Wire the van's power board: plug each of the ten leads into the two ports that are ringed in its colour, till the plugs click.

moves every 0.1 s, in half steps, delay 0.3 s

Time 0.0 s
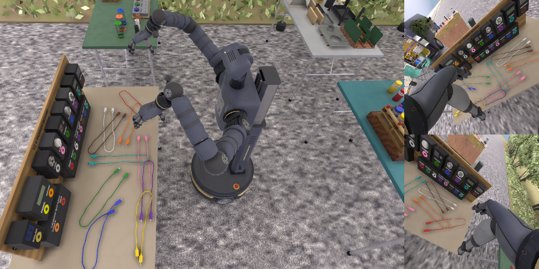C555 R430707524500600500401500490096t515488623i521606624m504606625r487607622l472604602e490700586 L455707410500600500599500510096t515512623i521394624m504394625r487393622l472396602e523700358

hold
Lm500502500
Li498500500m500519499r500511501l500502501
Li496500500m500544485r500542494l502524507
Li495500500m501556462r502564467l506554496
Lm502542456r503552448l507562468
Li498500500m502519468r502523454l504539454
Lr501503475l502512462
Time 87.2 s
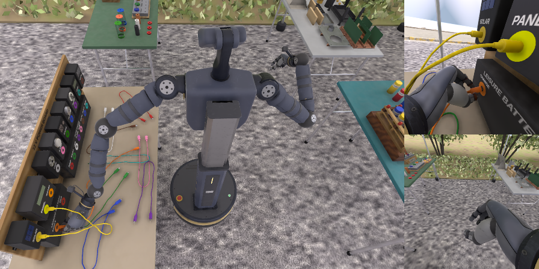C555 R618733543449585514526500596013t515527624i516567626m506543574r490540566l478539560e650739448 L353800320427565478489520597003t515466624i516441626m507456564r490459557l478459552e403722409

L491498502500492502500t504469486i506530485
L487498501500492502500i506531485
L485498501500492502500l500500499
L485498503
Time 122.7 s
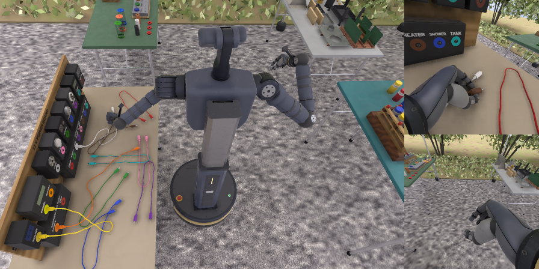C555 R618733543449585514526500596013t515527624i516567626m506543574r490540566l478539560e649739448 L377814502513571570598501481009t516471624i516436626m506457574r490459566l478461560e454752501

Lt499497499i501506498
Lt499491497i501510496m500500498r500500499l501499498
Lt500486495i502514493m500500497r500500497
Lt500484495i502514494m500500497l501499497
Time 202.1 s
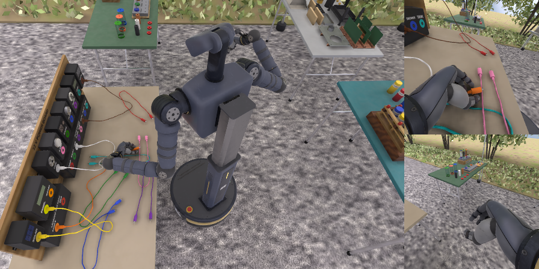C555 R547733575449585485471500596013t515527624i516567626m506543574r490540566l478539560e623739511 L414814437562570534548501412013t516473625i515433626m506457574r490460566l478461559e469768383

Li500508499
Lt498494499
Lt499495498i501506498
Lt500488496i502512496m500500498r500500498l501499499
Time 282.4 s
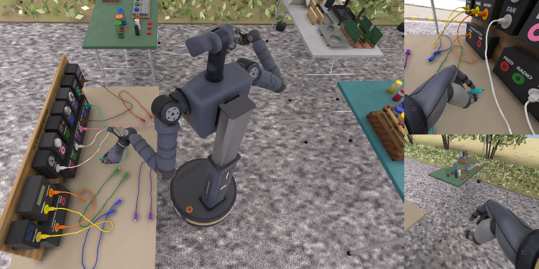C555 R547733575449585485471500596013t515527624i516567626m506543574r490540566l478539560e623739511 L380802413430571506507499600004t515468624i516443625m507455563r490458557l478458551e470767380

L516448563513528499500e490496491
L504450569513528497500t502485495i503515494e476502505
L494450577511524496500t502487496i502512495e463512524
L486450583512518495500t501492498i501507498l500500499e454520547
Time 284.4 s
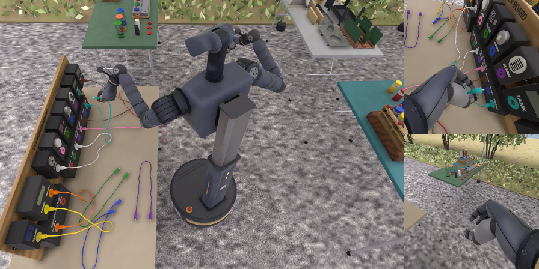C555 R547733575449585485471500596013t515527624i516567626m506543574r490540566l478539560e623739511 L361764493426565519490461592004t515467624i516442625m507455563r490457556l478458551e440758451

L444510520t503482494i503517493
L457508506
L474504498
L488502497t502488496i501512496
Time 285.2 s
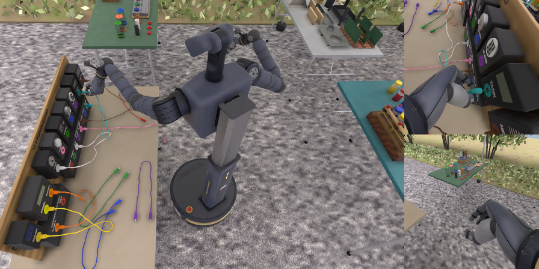C555 R546733575449585485471500596013t515527624i516567626m506543574r490540566l478539560e623739511 L342766504425564514484461591003t515467624i516442625m507455563r490457556l478458551e427739465

hold
hold
hold
L500500498
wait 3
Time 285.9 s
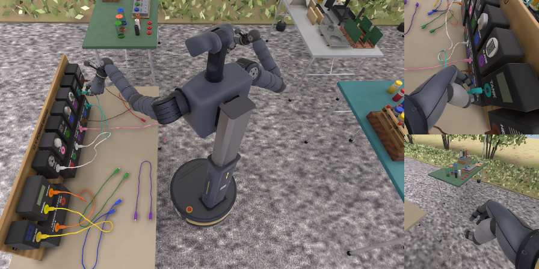C555 R547733575449585485471500596013t515527624i516567626m506543574r490540566l478539560e623739511 L342766504425564515484461591004t516467624i516442626m507455563r490457556l478458551e427739464

L492500500500504492500
L486500499502508484500
L484498498
L484500498501502496500
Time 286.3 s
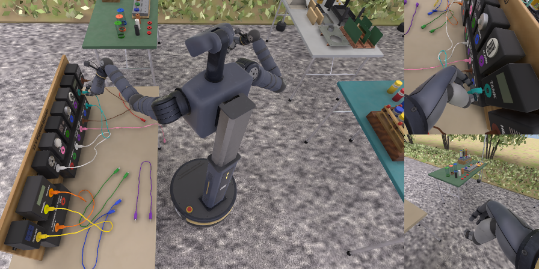C555 R547733575449585485471500596013t515527624i516567626m506543574r490540566l478539560e623739511 L342766504425565515484461591004t516467624i516442626m507455563r490457556l478458551e427740464

L486500499500498498500
L490498500
L494498501t502492498i501509497
L494500499t503490497i502511496
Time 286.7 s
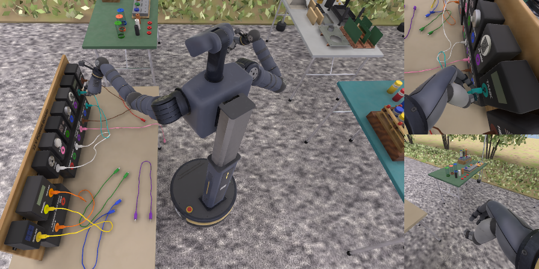C555 R546733575449585485471500596013t515527624i516567626m506543574r490540566l478539560e623739511 L339766503431570518484461591004t515467624i516442626m507455563r490457556l478458551e425737465

Lt503488496i502513495
Lt503486496i502514495
Lt503484495i502516494
L496500501500498500500t504479492i504521491
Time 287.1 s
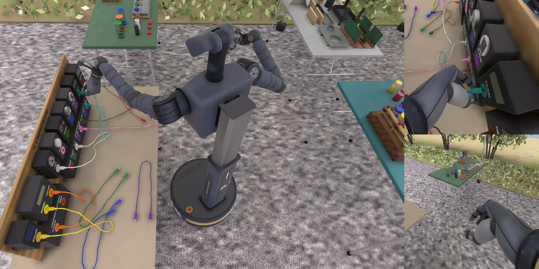C555 R547733575449585485471500596013t515527624i516567626m506543574r490540566l478539560e623739511 L338766504431570517483461591003t515467624i516442626m507455563r490457556l478458551e424735465

L494500501t504478491i504523490
L491498502500498500500t504477491
L487498501500496500500i504524490
L485498503
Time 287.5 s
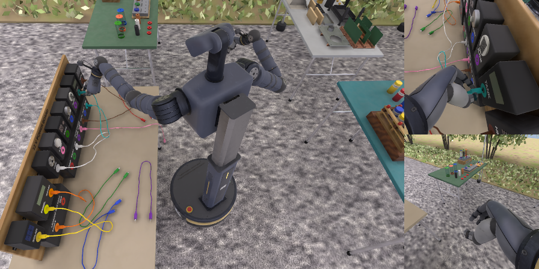C555 R547733575449585485471500596013t515527624i516567626m506543574r490540566l478539560e623739511 L338766504431570517482461590002t515466624i516442625m507455563r490457556l478458551e423734465

L481498504500500500500t505479492i502525489
L478498505
L477498503
L472498504
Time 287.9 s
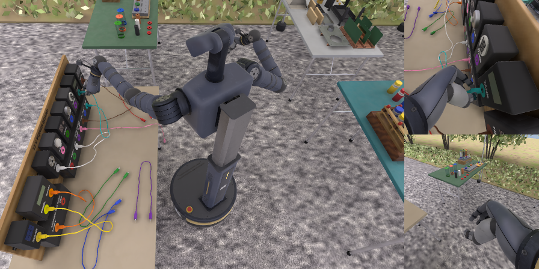C555 R547733575449585485471500596013t515527624i516567626m506543574r490540566l478539560e623739511 L337766504431571515480461590001t514464623i516441626m507455563r490457556l478458551e422731467

L468498505t503480492
hold
L469500503
hold
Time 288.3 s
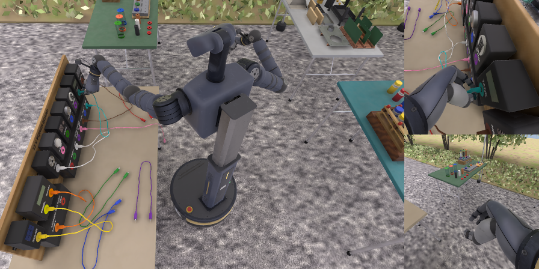C555 R548733574449585485471500596013t515527624i516567626m506543574r490540566l478539560e623739511 L337765505432572515480462590001t514464623i517441626m507455563r490457556l478458551e421728468

hold
L473502502t504482493i503526489
L480502497501502502500t502491497i501513496
L489502495t500501500i499500500
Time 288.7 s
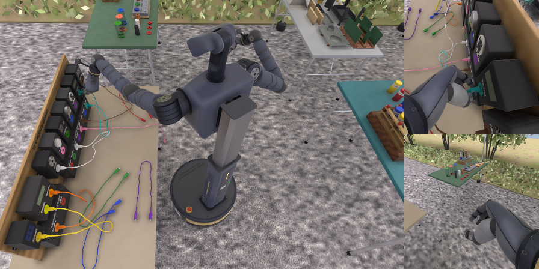C555 R548733574449585485471500596013t515527624i516567626m506543574r490540566l478539560e623739511 L336765505432572515479462590000t513463623i517439626m507455563r490457556l478458551e420726468

L495504495500500500500t500502500i500498500
L501504494t501502500i501497500
L503502495t501503500i501497500
L507502497499502504500t501504500i500496499m500501503r500501502l500501501
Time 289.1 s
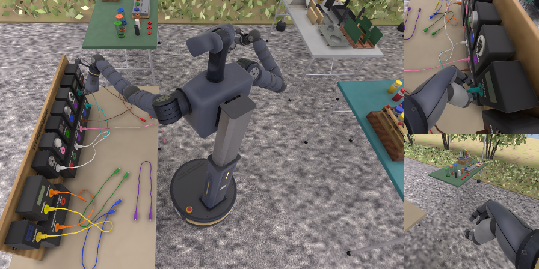C555 R547733575449585485471500596013t515527624i516567626m506543574r490540566l478539560e623739511 L336765504432572515480462590003t512464623i516438626m507455563r490457556l478458551e421728468

L514500501500504510500t501505501i499498499m500501506r500503504l501503503
L522504503498506516500r500502506l500502505
L526506504497506520500t501503501i499501500m499500506r500501504l500501503
L526506502499506520500m499500502l500500502
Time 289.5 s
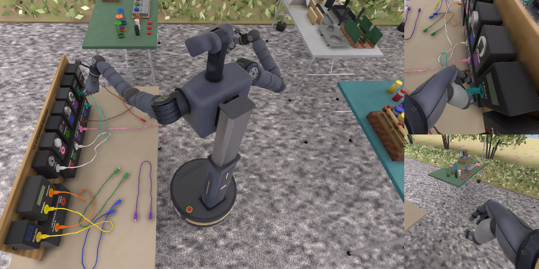C555 R546733575449585485471500596013t515527624i516567626m506543574r490540566l478539560e623739511 L337765504431571515480462590008t513467623i517434626m507456565r490458557l478459552e422731467

L518504500500504516500m499500502r500500502l501500502
L510502500m500500502
L504500501499502504500r500500502
Lm500500502r500500502l500500502
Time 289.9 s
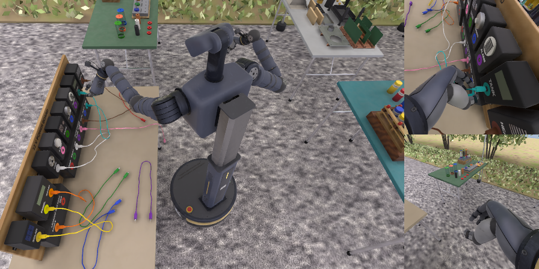C555 R547733575449585485471500596013t515527624i516567626m506543574r490540566l478539560e623739511 L342766504423561518490461591011t514471624i516434626m506456570r490460562l478461556e428741463

Lm500500502r500500502
Lm500500502r500500502l500500502
Lt501498501i500504500
L497504497t501495499i500506498
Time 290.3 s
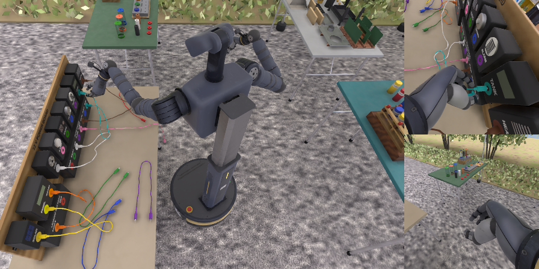C555 R547733575449585485471500596013t515527624i516567626m506543574r490540566l478539560e623739511 L343766504421559518492461592011t514471624i516434626m506456573r490460564l479461558e430744462

L494510492t501498500i500504500
L494510492t500495500i500505500
Lt500498501i500502501
L499500498t500497500i501504500
Lt500496499i501505499
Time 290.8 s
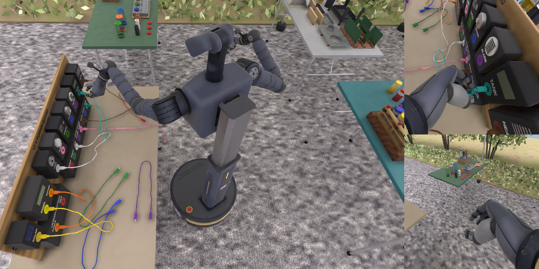C555 R547733575449585485471500596013t515527624i516567626m506543574r490540566l478539560e623739511 L342767504421559518492461592005t515468624i516439625m506456574r490460566l478461560e429744462

L496498501t501488496i502512496m500500497r500500498l501500498
L491496504t500498499i500503499m499500500r500501500l501500500
L488494505t501495498i501505498m500500498r500500498l500500499
L486494507t502490497i502511496m500500497r500500497l500500498
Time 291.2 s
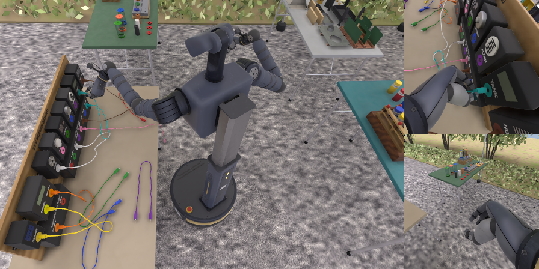C555 R547733575449585485471500596013t515527624i516567626m506543574r490540566l478539560e623739511 L341768503421559518492461592000t515465624i516443625m506456574r490460566l478461560e429744461

L483494504t503480492i504520491
L479494503t504473488i505527486m500500497r500500497l501499497
L473498500m500500497r500500497
L467498498m500500497l501499498
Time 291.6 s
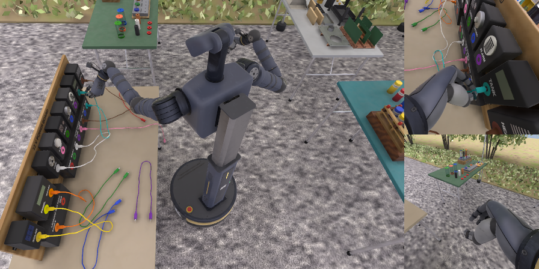C555 R547733575449585485471500596013t515527624i516567626m506543574r490540566l478539560e623739511 L341767504422560518492461592000t514462623i516444625m506456573r490460565l479461559e428742462

R492500500 L462496497i506527486m500500497r500500497l500500498
L458496496t505474488i506528486m500500497l500500498
L463498499m500500497r500499497l500500498
hold
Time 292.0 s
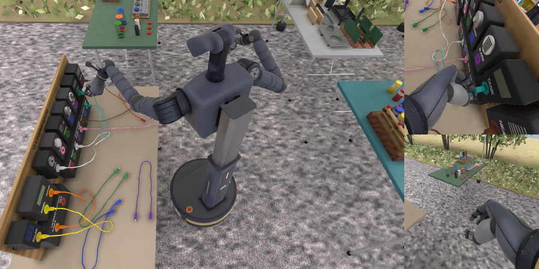C555 R548733575449585485471500596013t515527624i516567626m506543574r490540566l478539560e623739511 L340766505422560518491461592000t514460623i516445625m506456568r490460561l479460555e427740463

Lm500499497l500499498
R487498501
L465500500t506475488r499499499
L477502501
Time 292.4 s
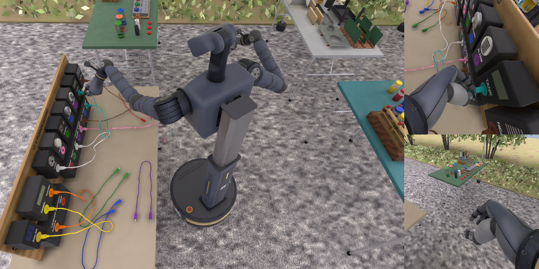C555 R548733574449585485471500596013t515527624i516567626m506543574r490540566l478539560e623739511 L339766504422561517491462592000t513459623i516444625m506456565r490459557l479460552e426739464

R489500502 L490504500l500499500
L498506500t504484493i504520491m500500502r500500502l500500501
L504506501t502500499i501502498m500501506r500501503l501501505
L504504501t501512501i499490500m500503508r500501508l501502504
L504502501t501513501i499487501m500501508r500501505l501502506
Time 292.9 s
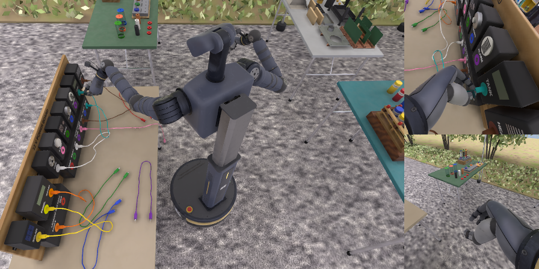C555 R547733575449585485471500596013t515527624i516567626m506543574r490540566l478539560e623739511 L339766504422560518491461592000t513459623i516444625m506455563r490458556l478459551e427741463

Lt500513501i498487501m500500505
Lt500505501i499495501m500499503r500500502l500500504
Lm500500502r500500502l500500502
L500500498r500500502
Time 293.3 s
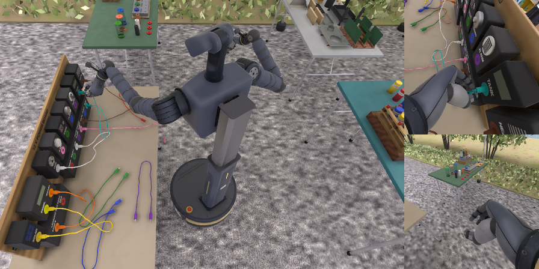C555 R546733575449585485471500596013t515527624i516567626m506543574r490540566l478539560e623739511 L340767504421559518492461592006t515469624i516438625m506457570r490460563l479461556e428742463

L505494497t500499500i500501500r500500502
L514488491500502498500r500500501
L534486477499510496500
L554490463498522491500
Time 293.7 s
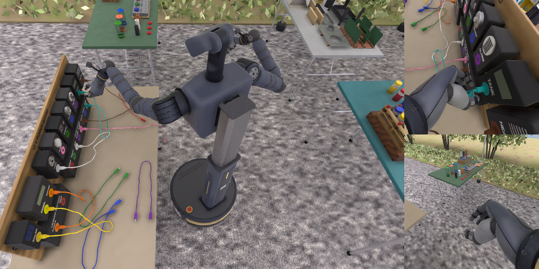C555 R546733575449585485471500596013t515527624i516567626m506543574r490540566l478539560e623739511 L340767504421559518492461592015t515474625i515432626m506457574r490460565l478461560e428743462

L570500455495534486500e535572430
L575510452494540484500
L577518454494542484500
L578522459493544486500
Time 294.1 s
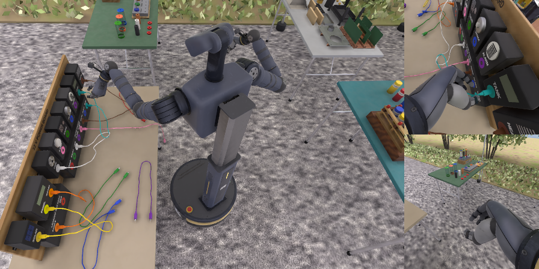C555 R546733575449585485471500596013t515527624i516567626m506543574r490540566l478539560e623739511 L347764500425562524498462592014t515474625i515432626m506457574r490460566l479461560e433750457

L581524464492544490500e538546417
L580526466492544492500
L580526468491546494500
L579526469493546494500
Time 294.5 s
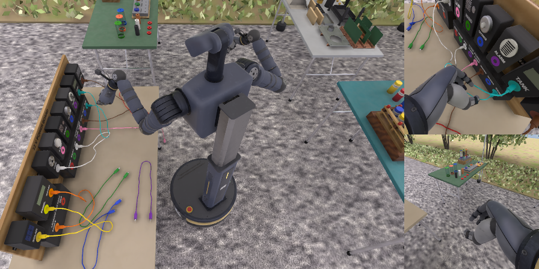C555 R546733575449585485471500596013t515527624i516567626m506543574r490540566l478539560e623739511 L364768492443571542522465591014t515474625i515432626m506457574r490460566l479461560e442764441

L580526474492546498500e527516404
L580526476494546501500e521508396
L577528479496548501500e524502399
L574530483498548501500e527496402
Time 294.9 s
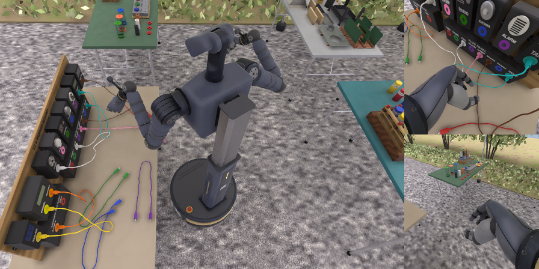C555 R546733575449585485471500596013t515527624i516567626m506543574r490540566l478539560e623739511 L382773485462576553550468581014t515474625i515432626m506457574r490460566l479461560e450771423

L573532487499550504500e523488403
L572532490499550504500e517480403
L569534494499550504500
L567536495499550504500
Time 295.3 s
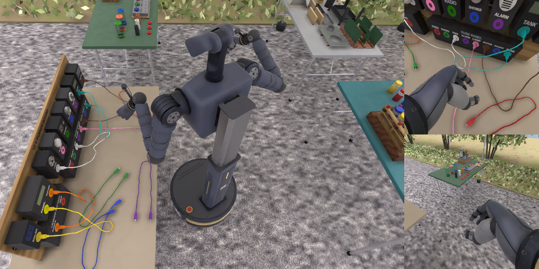C555 R546733575449585485471500596013t515527624i516567626m506543574r490540566l478539560e623739511 L400779481482578560575471560014t515474625i515432626m506457574r490460566l479461560e456772401

L568536498499550504500
L568534500499552504500
L566532499497552503500e469466449
L566532499493550504500e461470464
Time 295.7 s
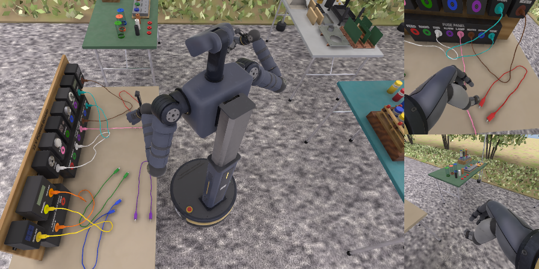C555 R546733575449585485471500596013t515527624i516567626m506543574r490540566l478539560e623739511 L416787480502578562592475528014t515474625i515432626m506457574r490460566l479461560e458766382

L566530501488548505500e463478481
L567526504486548507500e464484496
L565524505481548510500
L562526507478546513500
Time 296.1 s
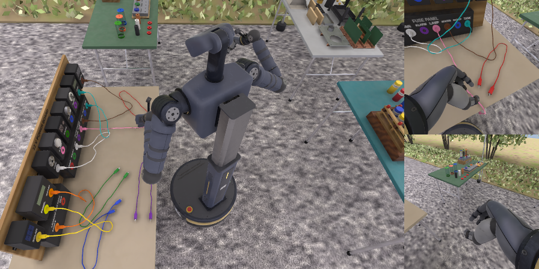C555 R546733575449585485471500596013t515527624i516567626m506543574r490540566l478539560e623739511 L431794480522580555597478493014t515474625i515432626m506457574r490460566l479461560e453760371

L559528510475544517500
L557530511473542520500
L552532514472538524500
L550536516471536526500
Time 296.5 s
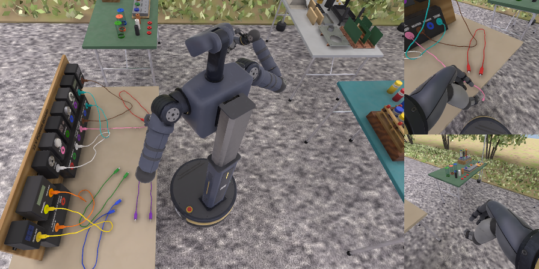C555 R546733575449585485471500596013t515527624i516567626m506543574r490540566l478539560e623739511 L444799480531587538592482466014t515474625i515432626m506457574r490460566l479461560e447759373

L545542517470534530500
L541544518470532532500
L537548519472530532500
L535550519473530535500e515520565
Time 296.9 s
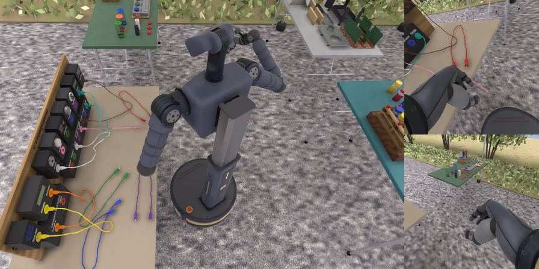C555 R546733575449585485471500596013t515527624i516567626m506543574r490540566l478539560e623739511 L456807482522597507580486441014t515474625i515432626m506457574r490460566l479461560e447765385

L531554518477530538500
L526558519479530538500
L521564517481532537500
L516568518483532535500
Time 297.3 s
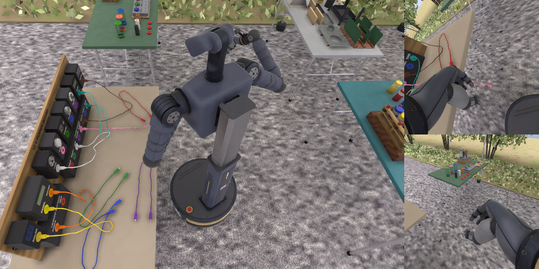C555 R546733575449585485471500596013t515527624i516567626m506543574r490540566l478539560e623739511 L463816485500599486569489428014t515474625i515432626m506457574r490460566l479461560e451770400

L510576517487534536500
L505580515490536535500
L495584513495536532500e506500536
L487586511498534526500
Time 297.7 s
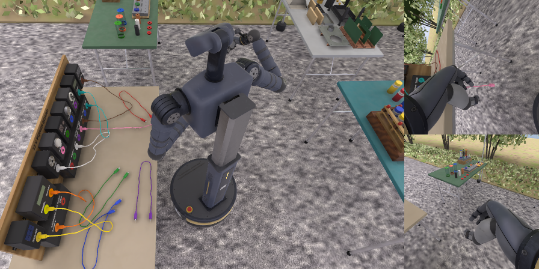C555 R547733575449585485471500596013t515527624i516567626m506543574r490540566l478539560e623739511 L467831489465590473551494414014t515474625i515432626m506457574r490460566l479461560e455772411

L478580507499530520500
L475570502499526514500
L473552500
L478536499502504500500
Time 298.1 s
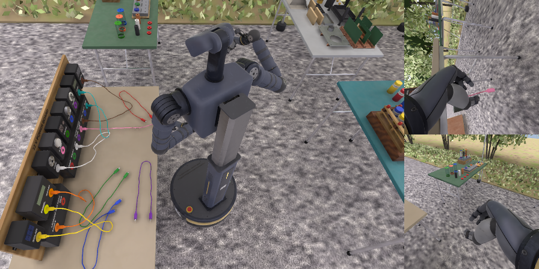C555 R547733575449585485471500596013t515527624i516567626m506543574r490540566l478539560e623739511 L465848492438576481528499404014t515474625i515432626m506457574r490460566l479461560e458773420

L486522499
L492510498
L498502500500500500500
hold
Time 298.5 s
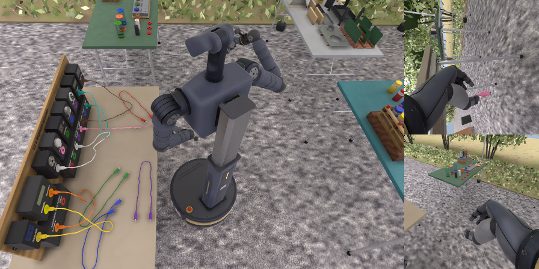C555 R546733575449585485471500596013t515527624i516567626m506543574r490540566l478539560e623739511 L460859493431572488516500401014t515474625i515432626m506457574r490460566l479461560e459773423

hold
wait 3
L494508499498500501500
L489516495497500503500
L481522495497500503500
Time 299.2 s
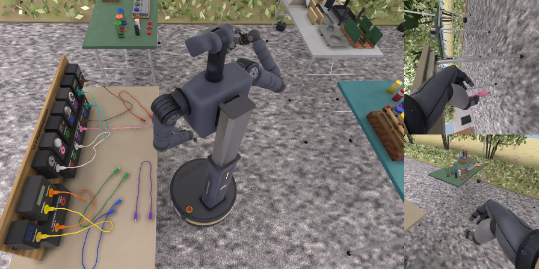C555 R546733575449585485471500596013t515527624i516567626m506543574r490540566l478539560e623739511 L459861493432572489516500401014t515474625i515432626m506457574r490460566l479461560e460773424

L477526494497500503500
L474526496498500501500
L479522495
L484516496
